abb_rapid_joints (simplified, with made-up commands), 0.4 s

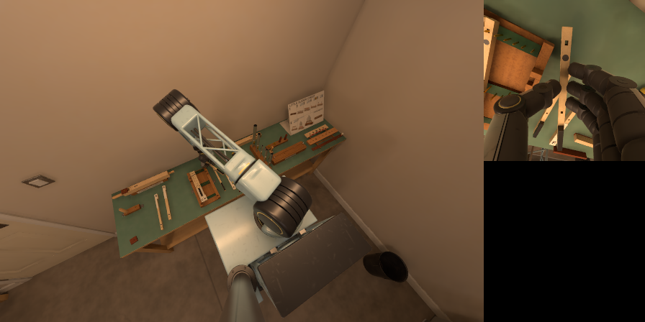R joints -21 77 -14 92 39 15 45, 694 100 102, 2 -6 -100, 42 -91 6, 6, tips 0 -17 176, 30 13 178, 0 13 178, -30 13 178. Torso joints 893. Base. Camera 0 172 1228, 45 -24 -86, -47 -88 0
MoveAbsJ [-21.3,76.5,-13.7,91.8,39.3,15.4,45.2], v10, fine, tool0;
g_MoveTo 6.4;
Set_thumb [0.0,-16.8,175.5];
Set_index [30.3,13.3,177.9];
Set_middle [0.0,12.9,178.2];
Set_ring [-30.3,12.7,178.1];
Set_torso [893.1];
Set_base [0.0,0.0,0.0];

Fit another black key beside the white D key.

MoveAbsJ [-34.8,77.4,-18.3,93.1,49.7,18.0,63.7], v300, fine, tool0;
g_MoveTo 0.0;
Set_thumb [0.0,1.9,166.8];
Set_index [30.3,3.4,174.0];
Set_middle [0.0,2.2,173.6];
Set_ring [-30.3,2.9,174.2];
